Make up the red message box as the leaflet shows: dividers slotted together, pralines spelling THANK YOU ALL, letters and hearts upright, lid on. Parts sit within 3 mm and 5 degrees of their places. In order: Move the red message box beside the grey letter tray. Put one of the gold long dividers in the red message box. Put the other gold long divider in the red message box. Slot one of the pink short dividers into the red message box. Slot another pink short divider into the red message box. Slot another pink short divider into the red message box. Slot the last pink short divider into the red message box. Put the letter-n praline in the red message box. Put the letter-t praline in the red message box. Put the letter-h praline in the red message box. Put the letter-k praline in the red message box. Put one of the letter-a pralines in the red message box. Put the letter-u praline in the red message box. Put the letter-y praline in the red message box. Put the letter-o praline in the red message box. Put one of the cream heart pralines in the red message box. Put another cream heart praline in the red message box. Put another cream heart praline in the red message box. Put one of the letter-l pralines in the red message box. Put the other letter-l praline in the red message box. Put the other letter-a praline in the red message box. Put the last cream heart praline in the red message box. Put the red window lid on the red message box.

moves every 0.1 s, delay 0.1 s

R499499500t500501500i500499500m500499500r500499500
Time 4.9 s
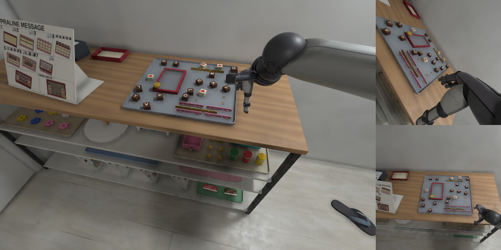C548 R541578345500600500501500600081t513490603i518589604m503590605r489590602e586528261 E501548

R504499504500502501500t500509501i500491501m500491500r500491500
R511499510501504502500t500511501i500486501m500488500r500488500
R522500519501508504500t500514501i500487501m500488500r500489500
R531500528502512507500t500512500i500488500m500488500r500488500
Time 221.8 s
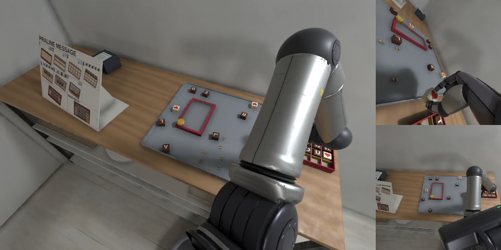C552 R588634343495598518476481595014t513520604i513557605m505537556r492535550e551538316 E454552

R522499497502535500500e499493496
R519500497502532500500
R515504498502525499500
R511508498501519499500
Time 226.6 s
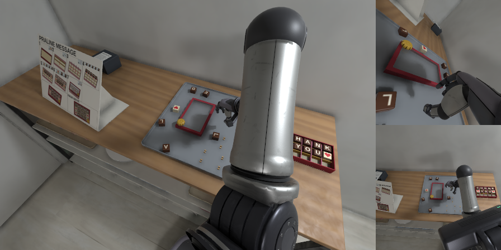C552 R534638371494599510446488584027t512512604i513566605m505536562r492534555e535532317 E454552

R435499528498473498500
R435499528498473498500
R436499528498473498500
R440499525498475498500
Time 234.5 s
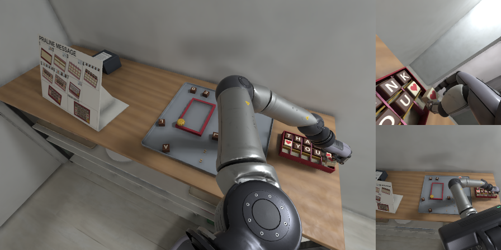C552 R630640320527596488587471461014t512520604i512556605m505537557r492535551e529574329 E454552

R499515499
R500510499
R499504499
hold
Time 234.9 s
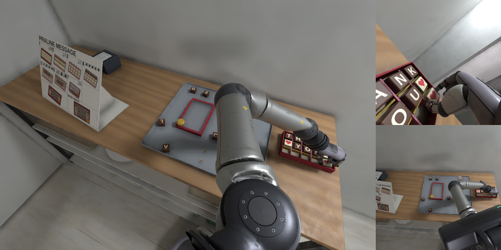C552 R630645320527595488587470461014t512520604i512556605m505537557r492535551e529577329 E454552

R499500500
hold
hold
hold
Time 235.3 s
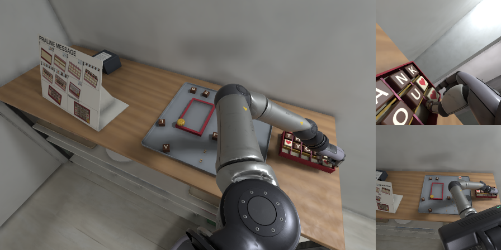C552 R630646320527595488587470461014t512520604i512557605m505537557r492535551e530577329 E454552

Rt500502500i501497500
R499499499t500501500i500499500
Rt500498500i500501500
R499498499t500497500i500502500
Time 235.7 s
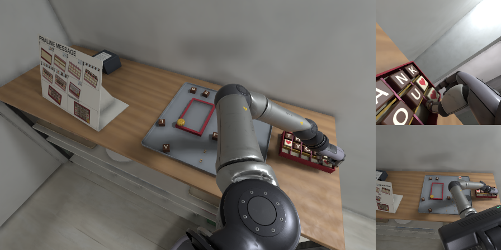C552 R630646320527595488587470461015t512520604i513558606m505537557r492535551e530577329 E454552

R500494499t500496500i500504500
R499488499t500493500i500508500m500500501r500500501
R498480500t500495500m500500503r500499503
R496476501500502500500t500496500m500500504r500499504
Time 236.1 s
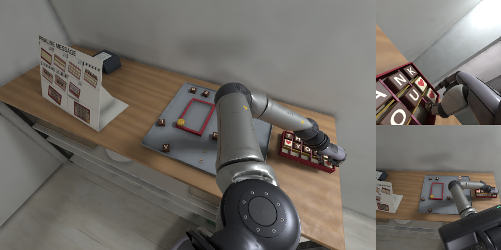C552 R630644320527595488587470461021t512516604i512562606m505537557r492535551e529576329 E454552

R489481503500505501500m500500504
R480490506501508501500
R465497511502514502500r500500501
R453499515502519503500
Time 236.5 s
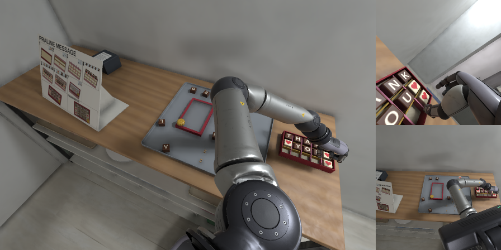C552 R625638322525596487585472455027t512512604i512567606m505536562r492534555e523573329 E454552

R443499518502523504500
R439499519503525504500
R438499520503526504500
R438499520503526503500
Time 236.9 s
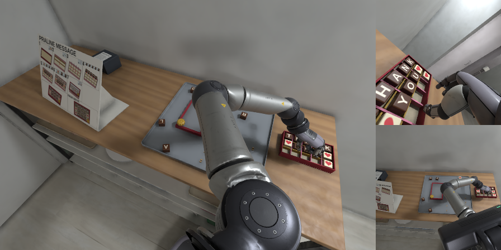C552 R605638328517597484569477432027t512512604i512567606m505536562r492534555e511574328 E454552

R437499520503526503500
R437499519504526503500
R437499519505526503500
R437499519505526503500
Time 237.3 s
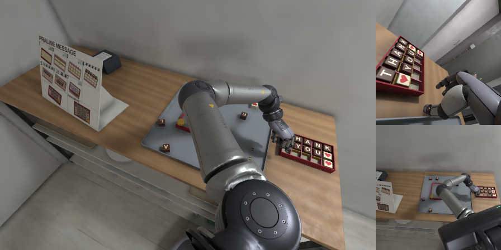C552 R585638335510598484548482414027t512512604i512567606m505536562r492534555e506573326 E454552

R437499519505526503500
R437499519505526502500
R437499519505526502500
R437500518505526501500
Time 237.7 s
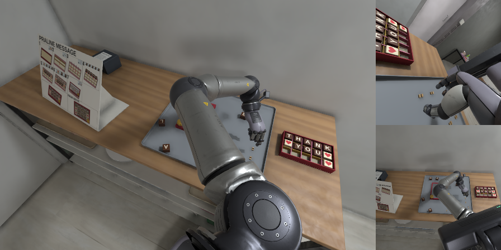C552 R562637342503599489519489402027t512512604i512567606m505536562r492534555e501569325 E454552

R442499517504524501500
R449500515504522501500
R459505512503517501500e494499497
R469509509503513501500e496505499
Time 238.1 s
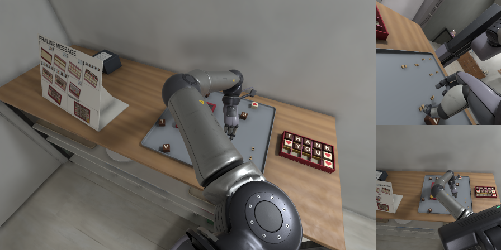C552 R541637348500600494489494401027t512512604i512567606m505536562r492534555e497565323 E454552

R479512505502509500500
R487510503
R493507502501503500500
R496504501
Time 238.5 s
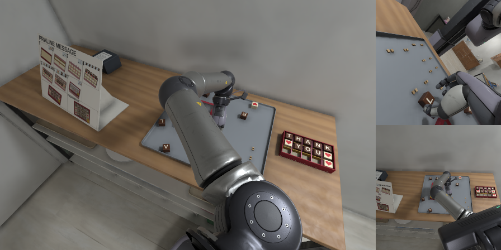C552 R532641351500600496476496403027t512512604i512567606m505536562r492534555e496567323 E454552

hold
hold
hold
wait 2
R500504498t500505500i500495499
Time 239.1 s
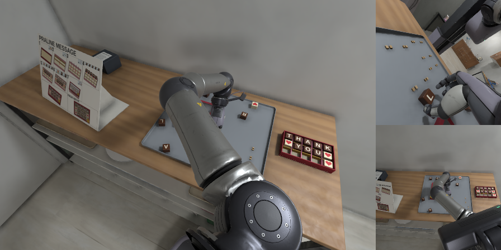C552 R531642352499600497475497403027t512512604i512567606m505536562r492534555e496568323 E454552

R500509498
R500510498t500505500i500494500
R500506499t500504500i500496500
Rt500504500i500496500
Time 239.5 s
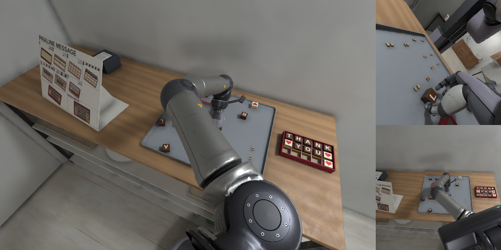C552 R531645352499600497475496403020t512516604i512561605m505536562r492534555e496569323 E454552

Ri500495500
Rt500504500
Rt500504500i500495500
Rt501503499i501497499
R500497499t501504499i501496499m500500498r500500498
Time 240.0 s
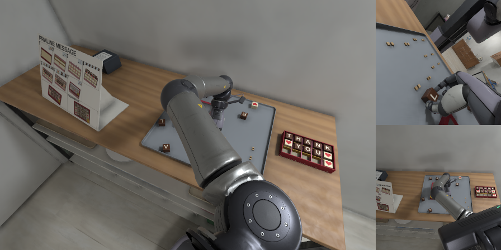C552 R531646352499600497475497403015t512520605i512558606m505536562r492534555e497569323 E454552

R500493499t501506499i501494499m500500497
R500487499t500506499r500500497
R500478499m500500497
R501472498500499500500
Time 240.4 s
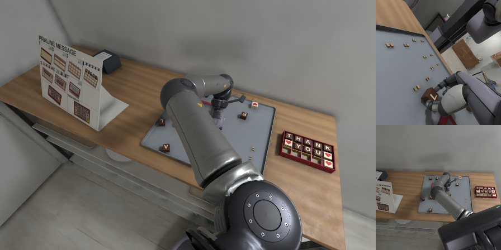C552 R531644352499600497475497403014t513520604i513557606m505537559r492534553e496568323 E454552

R502477498m500500498r500501498
hold
hold
hold
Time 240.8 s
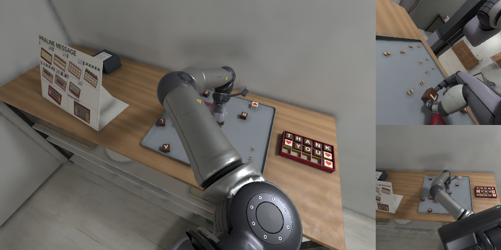C552 R532636352499600497475497403014t513520604i513557606m505537557r492535551e495563322 E454552

hold
R508494496499496500500
R520489492499491500500
R536490488498484500500e505502503
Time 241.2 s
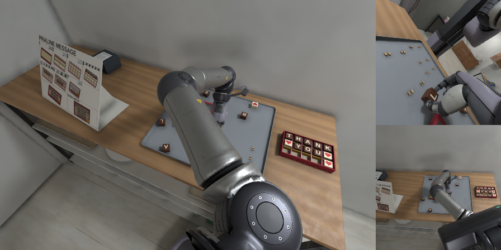C552 R532636351499600496477496403014t513520604i513557606m506537557r492535550e496563322 E454552

R549494484497478500500e507506504
R558498481496474500500e510507505
R562499480496472500500e510509505
R564499479496471499500e512508506
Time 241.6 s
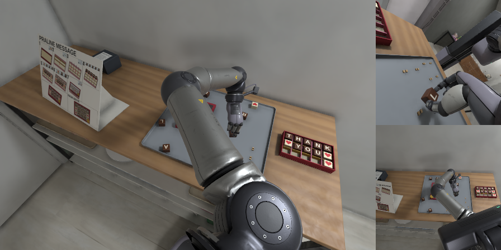C552 R548634346500600493501493400014t513520604i513557606m506537557r492535550e498564323 E454552

R565499479496471498500e511509505
R565499479497471498500
R564499479497471498500
R565499479497470497500
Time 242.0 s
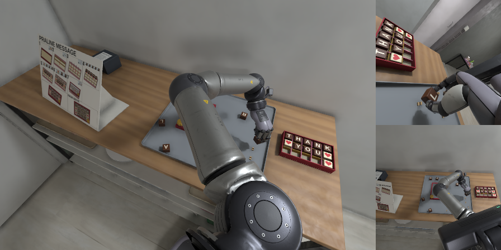C552 R572634339504599489536488407014t513520604i513557606m506537557r492535550e502567325 E454552

R564499479497470497500
R564499479497470497500
R563499479497471496500
R559499480498473496500
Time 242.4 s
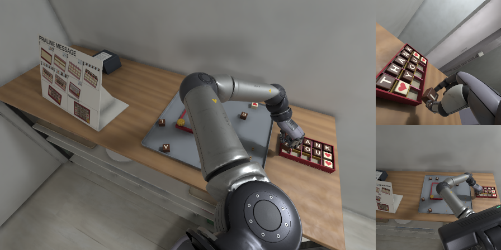C552 R596634331510599487567484427014t512520604i513557606m506537557r492535550e509567327 E454552

R552500482499476496500
R541503486499481497500
R530507490500486497500
R520510494500490498500
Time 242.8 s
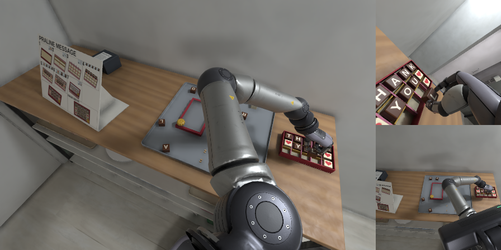C552 R615634325518598489585479451014t512520604i513557606m506537557r492535550e519565329 E454552

R512509496
R507507497500496499500
hold
R501501498
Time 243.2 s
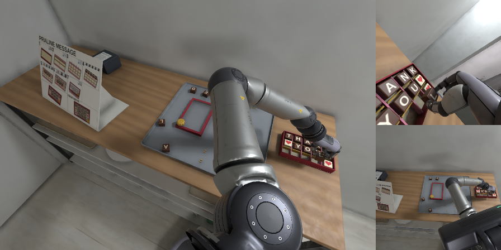C552 R621638323520597490589478459014t512520604i513557606m506537557r492535550e525566329 E454552

hold
hold
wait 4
R499504500
R500509499500501501500
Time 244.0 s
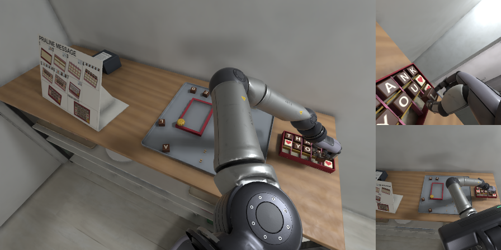C552 R622638323521597491589477460014t512520604i513557606m506537557r492535550e525566329 E454552

R500515499
R500517499
R499515500
R499510499
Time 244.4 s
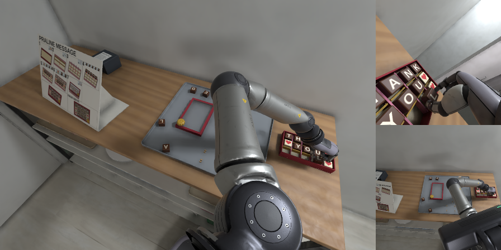C552 R622643323520598490589478459014t512520604i513557606m506537557r492535550e526569329 E454552

hold
hold
R499500500
hold
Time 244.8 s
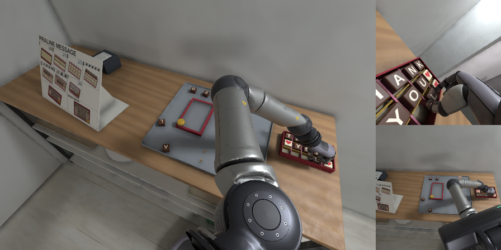C552 R622646323520598490589478459014t513520604i513557606m506537557r492535550e527571329 E454552

Rt501505499
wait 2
Rt501502500i500497499
Rt499500500i500499500
R500499499t500498500i500501500
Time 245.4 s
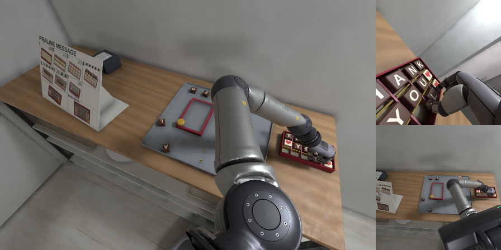C552 R622646323520598490589478459014t513520604i513557606m506537557r492535550e527571329 E454552

R500498499t500497500i500503500
R500494499t500496500i500504500
R499489499t500491500i500509500m500500501r500500501
R498480500t500494500i500507500m500500503r500499503
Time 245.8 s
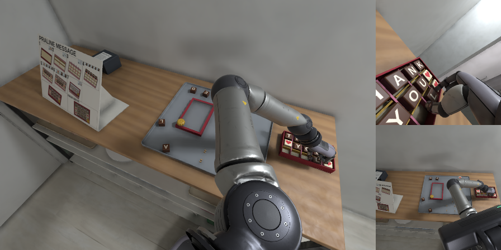C552 R622645323519598490589478459018t512518604i513560606m505537557r492535550e527571329 E454552

R496475501500498500500m500500504r500499504
R490481503500493500500m500500504
R482490506500487500500r500500502
R469497511501479501500
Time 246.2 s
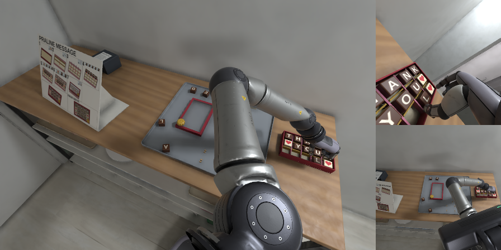C552 R621638324520598491590478462027t512512604i513567606m505536561r492534554e524565329 E454552

R458499516501471501500
R450499519500465502500
R447498520500462502500
R446499521500462502500
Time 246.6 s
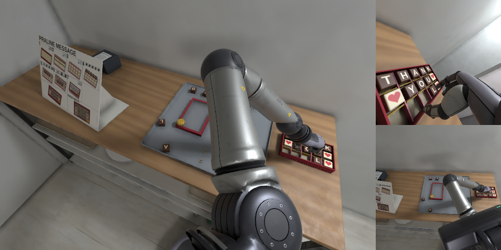C552 R607638329520598498598480493028t512512604i513567606m505536562r492534555e519551326 E454552

R446499522500462502500
R446500522500461502500
R446499522500461502500
R446499521500461502500
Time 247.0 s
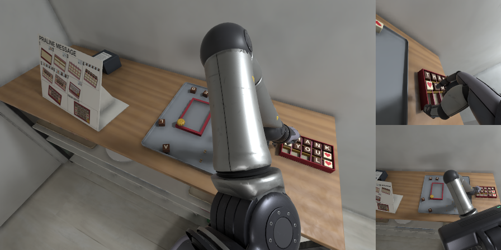C552 R588638338517598506590482540028t512512604i513567606m505536562r492534555e518538321 E454552

R446499521499461502500
R446500521498461502500
R445500521498461502500
R445500518498461502500
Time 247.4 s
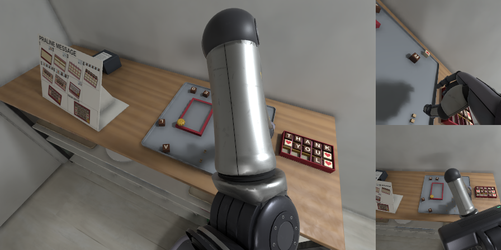C552 R568637346510599512560484578028t512512604i513567606m505536562r492534555e518532317 E454552

R445499516498462501500
R444499514498462501500
R444499514498461501500
R444500514498461501500e499497498
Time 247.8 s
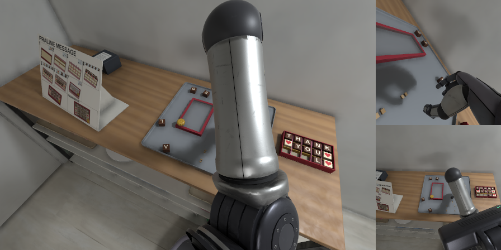C552 R547637352503599512517487598028t512512604i513567606m505536562r492534555e518529315 E454552

R444500513498461500500e499498499
R444500513498461499500e500499500
R443499513498461499500e503500500
R444499514498461499500e503503502
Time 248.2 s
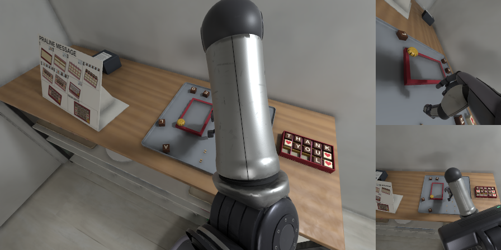C552 R527638357497599510468490594028t512512604i513567606m505536562r492534555e518528314 E454552

R444499514498462499500e501506504
R443499514499462499500e496509506
R443499513499462499500e488514508
R443499513499461499500
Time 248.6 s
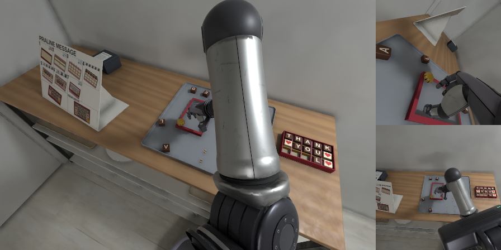C552 R503637363495600505423493564028t512512604i513567606m505536562r492534555e516530316 E454552

R444499513499461498500
R448500511499464498500
R454501509499469498500
R464505506500476499500
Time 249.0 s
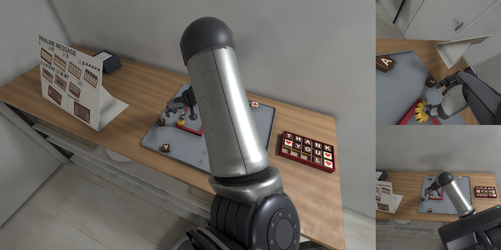C552 R486637368495600502404495527028t512512604i513567606m505536562r492534555e508537318 E454552

R472509504500482500500
R482511503500488500500
R488510502500492500500
R494507501500495500500
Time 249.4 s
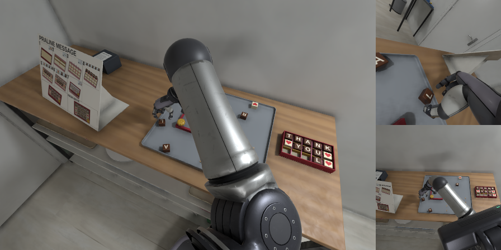C552 R475640370496600500400496502028t512512604i513567606m505536562r492534555e501546320 E454552

R496503500
hold
hold
R500499498501500500500
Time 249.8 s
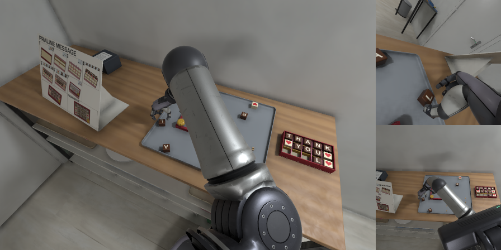C552 R473642371496600499400496497028t512512604i513567606m505536562r492534555e500549321 E454552

hold
R500499499
hold
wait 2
R500505498t500505500i500495499
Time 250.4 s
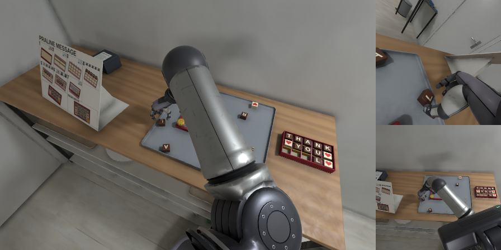C552 R473642371496600500400496497028t512512604i513567606m505536562r492534555e500549321 E454552

R500509498
R500510498t500505500i500495500
R500506499t500504500i500496500
Rt500504500i500496500
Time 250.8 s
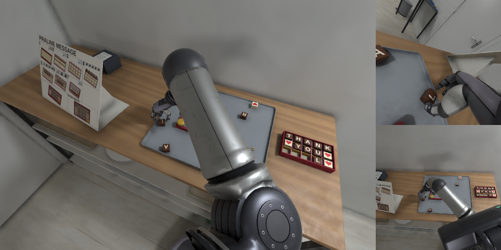C552 R473645370496600500400496497021t512516604i513563605m505536562r492534555e500550321 E454552

Ri500495500
Rt500504500i500496500
Rt500504500i500496500
R500498499t500501500i500498500
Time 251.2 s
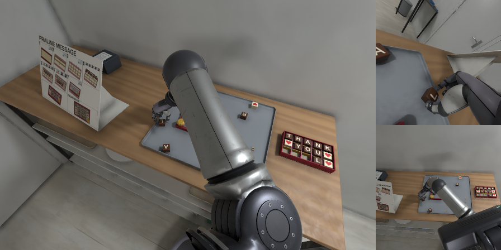C552 R473646370496600500400496497015t512520604i513558605m506536562r492534555e500551321 E454552

R500496499t501504499i501495499m500500499r500500499
R500493499m500500497r500500498
R500487499t501506499i501494499
R501478498m500500497r500500498
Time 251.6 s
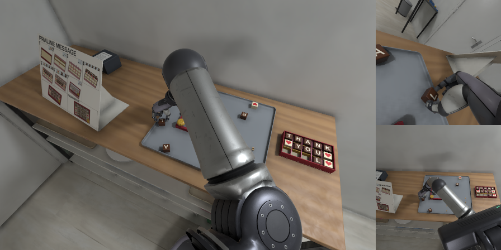C552 R473645370496600500400496497014t513520604i513557605m506536560r492534554e500550321 E454552

R502472498500501500500t500505499m500500498r500500498
R502478498m500500498
hold
R500496499r499501499
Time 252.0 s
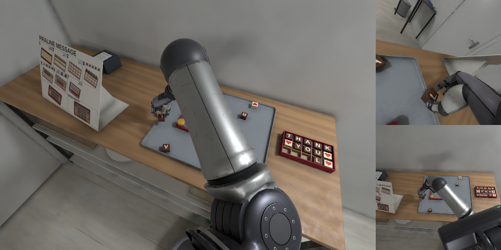C552 R473637370496600500400496498014t513520604i513557606m506537557r492534551e500544319 E454552

hold
hold
R507493497500506500500
R517489495500512501500e513481496
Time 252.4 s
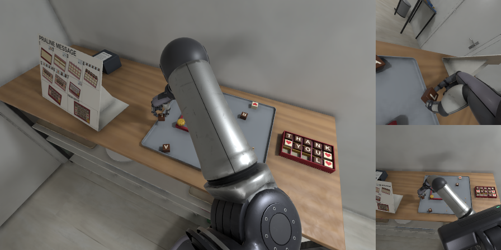C552 R474636370496600500400496498014t513520604i513557606m506536557r491535551e500544319 E454552

R531489492500522501500e522473494
R542494490500529502500
R549498488501535502500
R552499487501537502500
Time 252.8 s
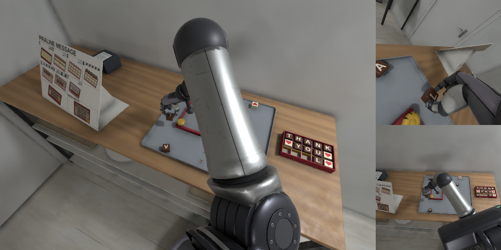C552 R485633368494600502404494527014t513520604i513557606m506536557r491535551e507535317 E454552

R553499486501538501500
R554500486500538501500
R554500486501538501500
R554500487501539501500e503491493
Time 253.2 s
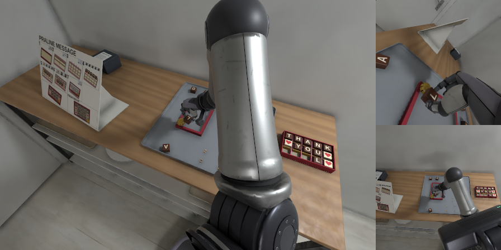C552 R504633364494600505427492568014t513520604i513557606m506536557r491535551e519527314 E454552

R554499487502539500500
R553499488502539500500
R553499488502539500500
R553499488502539500500
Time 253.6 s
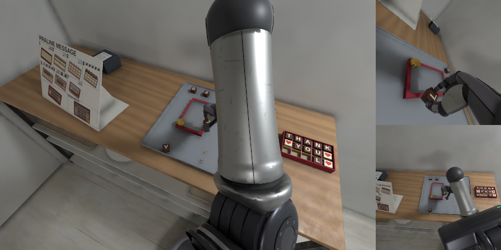C552 R524634359496599510468490594014t513520604i513557606m506536557r491535551e519524311 E454552

R553499488502539500500
R553499488502539500500
R553499487502539499500
R552500487502538499500
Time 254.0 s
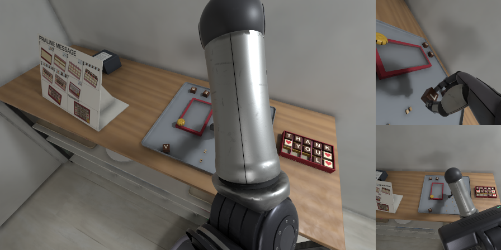C552 R544633355501599512517488598014t513520604i513557606m506536557r491535551e517525312 E454552

R551500484502538498500
R551499482502539498500
R550499480502539498500
R549499479502539498500
